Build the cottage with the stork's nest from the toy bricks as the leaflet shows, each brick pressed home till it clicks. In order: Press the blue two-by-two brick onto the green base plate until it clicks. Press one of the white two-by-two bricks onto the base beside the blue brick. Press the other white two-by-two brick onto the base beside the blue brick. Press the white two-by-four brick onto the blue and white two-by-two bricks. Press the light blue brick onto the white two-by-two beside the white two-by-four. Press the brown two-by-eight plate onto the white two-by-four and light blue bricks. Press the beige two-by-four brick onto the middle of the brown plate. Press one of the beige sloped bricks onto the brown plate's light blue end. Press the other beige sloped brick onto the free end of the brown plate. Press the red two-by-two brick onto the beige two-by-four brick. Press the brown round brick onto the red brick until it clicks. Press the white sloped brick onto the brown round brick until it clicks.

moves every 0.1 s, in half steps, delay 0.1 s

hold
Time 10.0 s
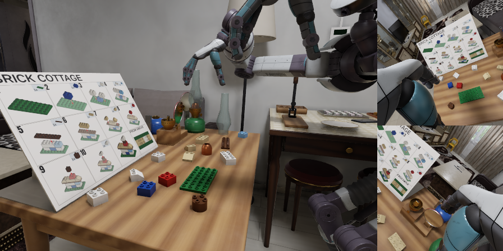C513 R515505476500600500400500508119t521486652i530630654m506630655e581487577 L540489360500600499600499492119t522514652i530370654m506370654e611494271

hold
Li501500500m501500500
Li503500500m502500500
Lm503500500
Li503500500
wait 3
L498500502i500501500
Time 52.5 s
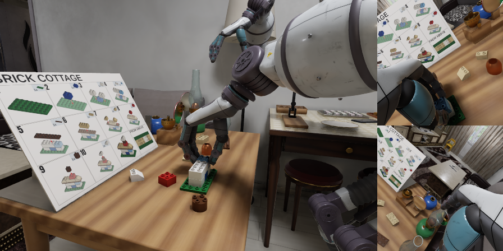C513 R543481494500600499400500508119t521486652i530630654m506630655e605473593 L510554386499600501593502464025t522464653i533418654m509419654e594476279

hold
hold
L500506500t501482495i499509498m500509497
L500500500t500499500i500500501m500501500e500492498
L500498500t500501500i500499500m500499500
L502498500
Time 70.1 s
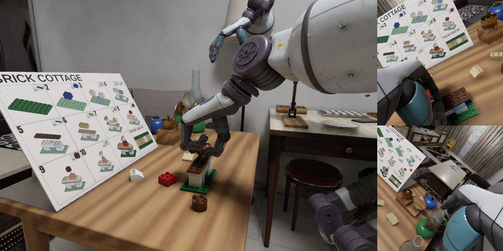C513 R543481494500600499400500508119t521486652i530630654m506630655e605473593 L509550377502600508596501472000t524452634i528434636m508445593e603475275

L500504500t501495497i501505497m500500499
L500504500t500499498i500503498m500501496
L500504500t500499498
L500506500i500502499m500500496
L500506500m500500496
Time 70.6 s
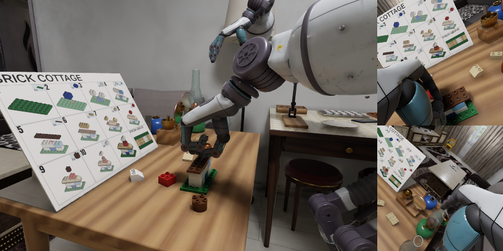C513 R543481494500600499400500508119t521486652i530630654m506630655e605473593 L509551377502600508596501472000t524451633i528435635m509446589e602476275

L500506500
L500506500m500500498
L500516500
L500526500t500499499
L500536500
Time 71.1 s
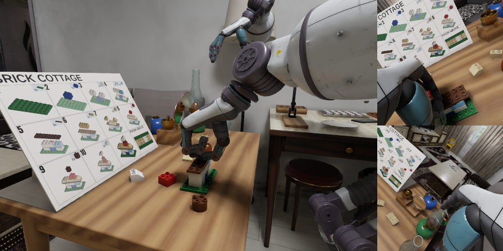C513 R543481494500600499400500508119t521486652i530630654m506630655e605473593 L508553377501600508596501472000t524451632i528435634m509446586e602476275

L500546500t502492496i502507496
L500546500t503484493i503514493m500500499
Lt504480491i504518491m500500497
L500540498i503517491m500500496
Lm500500496
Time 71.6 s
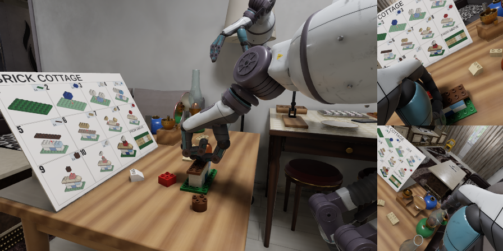C513 R544481495500600499400500508119t521486652i530630654m506630655e605473593 L509554377501600508596502471000t523451630i528437632m509446583e601477275

L500536498i503516492
L498522500t503486495i502510495m500500501
L498506500t502498500i500498501m500502505
L498498500t501507502i498489502m500502510
L500488500t501508502i498488503m500500506e504492500
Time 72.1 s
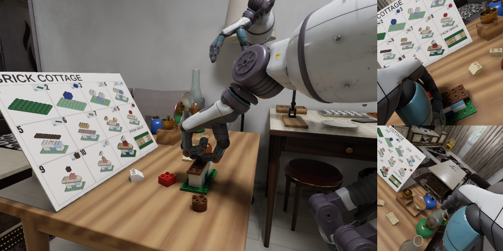C513 R543481494500600499400500508119t521486652i530630654m506630655e605473593 L508554377502600508596500472000t524452631i528434633m509448586e602477275

L502480500m500498507e504488502
L502474502i499496501m500499502
L500474500m500499503
L498466500
L500466500
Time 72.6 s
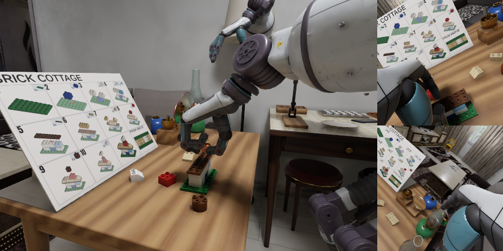C513 R543481494500600499400500508119t521486652i530630654m506630655e605472593 L508548377502600508596501472003t524459633i526424635m509446592e603475275

L502468500500500502500
L500474500
L500482500
hold
hold
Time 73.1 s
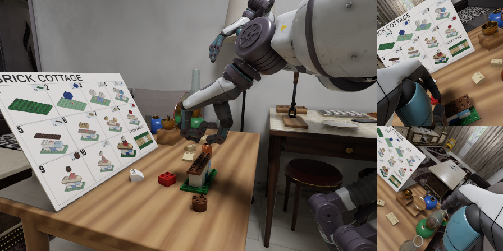C513 R543481494500600499400500508119t521486652i530630654m506630655e605472593 L509542377501600508596502472003t524459633i526424635m509446593e604474274

hold
Lt500501502i499498503
L500500500t500508509i497488512
Lt501524519i496468519
Lt501541519i496455514
Lt498543510i498461505
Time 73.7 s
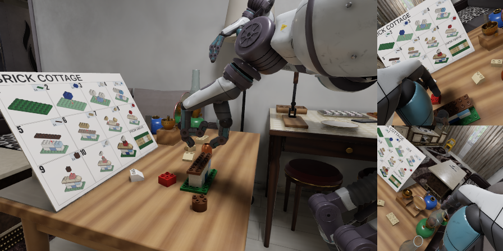C513 R543481494500600499400500508119t521486652i530630654m506630655e605472593 L509542377501600508596502472042t525482652i522393655m509446593e604474274

Lt498531500
Lt497516497i500492498
hold
hold
L500500520t499491501i500509502
L502500544t500487502i500513502e466482519
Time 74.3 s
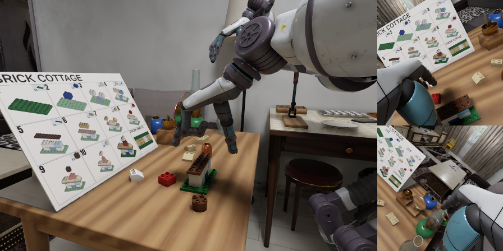C513 R543481494500600499400500508119t521486652i530630654m506630655e605472593 L509542377501600508596502472085t521514652i521371653m509446593e603474275

L503498571498502500500t500486501i500515501
L505496587496504502500t500488500i500512500
L508496603t500489500i500510500e418470556
L509496611498504502500t500490500i500510500e411470567
L508496615498504500500t500489500i500511500e408470577
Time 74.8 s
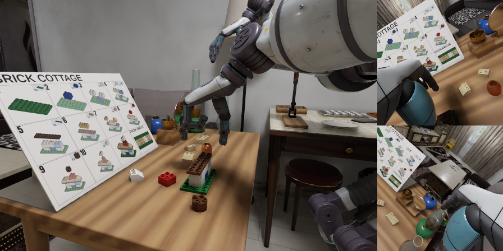C513 R543481494500600500400500508119t521486652i530630654m506630655e605473593 L510541398500600506595501470054t521493653i521392655m509446593e584467287

L510496618498506500500t500489500i500511500e412472579
L510500616496504502500t500490500i500511500e413474586
L510498616496504502500t500491500i500505500e416476592
L510504616498504502500t500498500i500504500e420484598
L510514616498504500500t500498500e423490605
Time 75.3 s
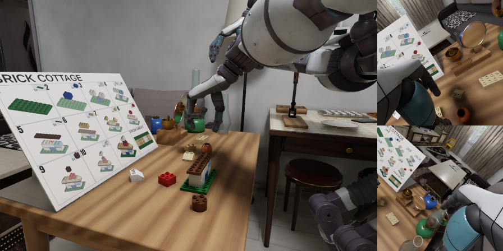C513 R543481494500600500400500508119t521486652i530630654m506630655e605473593 L512541428500600503594501466032t521478653i521406655m509446593e562460309

L506518615498506500500t500501500i500501500e429492609
L505522611498506502500t500492499i501508499m500500498e437496608
L506526599498504502500t500499500i500501500m499500500
L506526581t500497500i500503500m500500501
L501524552500502500500t500501500i500497500m500500501
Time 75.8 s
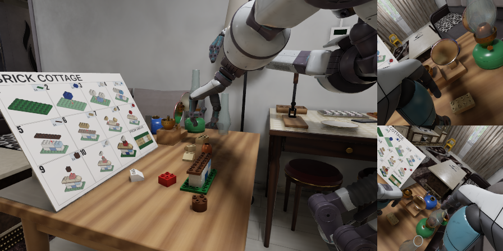C513 R543481495500600500400500508119t521486652i530630654m506630655e604473592 L514546456500600500593500462026t521475653i522411654m508446592e546460335

L501528526i500498500
L501518508
hold
hold
hold
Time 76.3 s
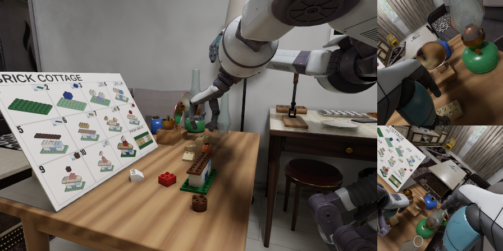C513 R543481494500600500400500508119t521486652i530630654m506630655e604473592 L514550461500600500592500462028t521475653i522408654m509446593e544463339

L498516498t500499500i500501500
L496532496t500495500i500504500
L496546496
L498546498t500496500i500504500e493526505
L500538500t500497500i500504500e495516508
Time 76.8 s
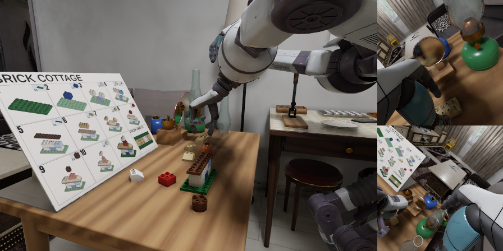C513 R543481494500600499400500508119t521486652i530630654m506630655e604474592 L513557460500600500592500462022t522471653i522412654m509446593e543468339

Re498498500 L500522502500500502500t500497500i501504500e495510506
L500508500t500497500i501504500
Lt500496500i501504500
Li500504500
Lt500496500i500504500
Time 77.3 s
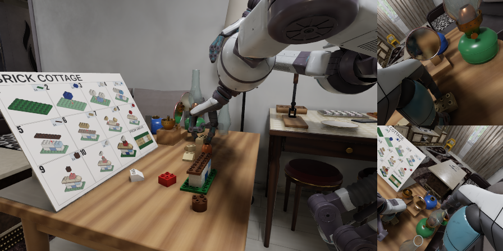C513 R543481494500600499400500508119t521486652i530630654m506630655e604473592 L513561460499600500592501462016t522467653i523417655m509446593e543470339

Lt500495499i500505499
Lt501481495i502518495m500500497
Lt503469489i505530489m500501496
Lt504466488i506533487
Lt504466487i506534486m500500496
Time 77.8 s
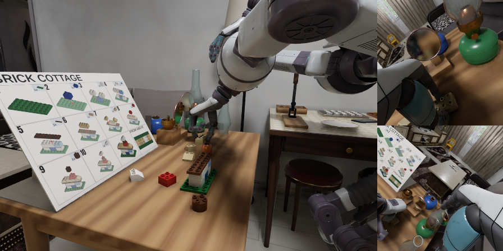C513 R543481494500600499400500508119t521486652i530630654m506630655e604473592 L513561460500600500592500462011t521464653i523419654m509446590e543470339

Lm500500496
Re504490502 L500498500m500500496
L500482498t507468488m500500496
L499462492
L495454469t512469489i496534485m500500496e520468464
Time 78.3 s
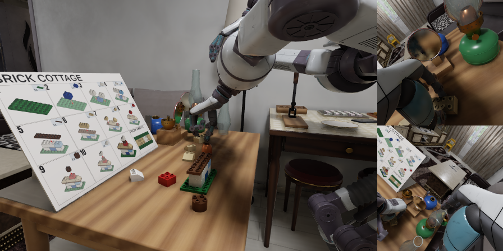C513 R543481494500600499400500508119t521486652i530630654m506630655e605472593 L513559460499600500592501462008t516462652i534420655m509446584e544467338

L490450443500498500500e532466443
L490454419500496500500t513468488m500499497
L494460405500496500500i503533487e551482413
L494464399500496500500e560482406
L492462397500496500500t503466487m500499499e566484406
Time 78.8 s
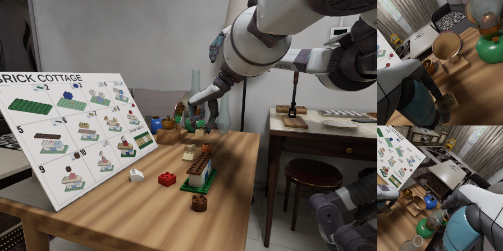C513 R543481494500600499400500508119t521486652i530630654m506630655e605472593 L511547442499600500593501464012t526464653i523420654m509445580e555461319

L493466395500496500500e570494409
L495468395500496500500e571500415
L497480393498496498500e573508417
L493482393498494500500t501466487e577510419
L493490393e578514425
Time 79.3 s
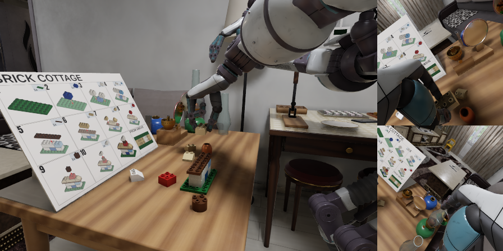C513 R543481494500600499400500508119t521486652i530630654m506630655e605472593 L510540415499600500594501467012t527464653i523419654m509444579e574461296

L493494393500496500500e582518428
L493500393500496500500e581530432
L495508393500494498500e579552436
L494510405t501466487
L494512421498496500500
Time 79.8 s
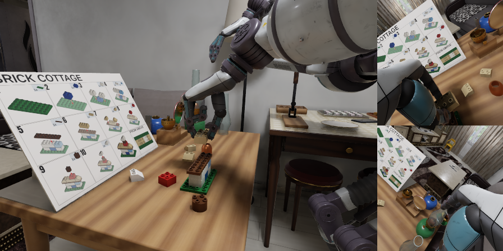C513 R543481494500600499400500508119t521486652i530630654m506630655e605472593 L508540385499600501596501472012t526464653i523419654m509444579e595471279

L495518449
L499522474
L499516492t501466487i506534486
hold
L500500500
